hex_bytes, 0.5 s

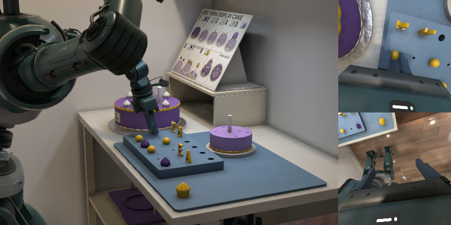R -102 182 1152, 0 100 0, 36 0 -93, 110. L -56 504 1695, 24 97 10, 36 1 -93, 23. Base. Camera 557, 0 26 97, 100 1 0

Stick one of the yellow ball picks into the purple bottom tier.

8008008008008008000008827A566B80D7FB7D4FFF800800800
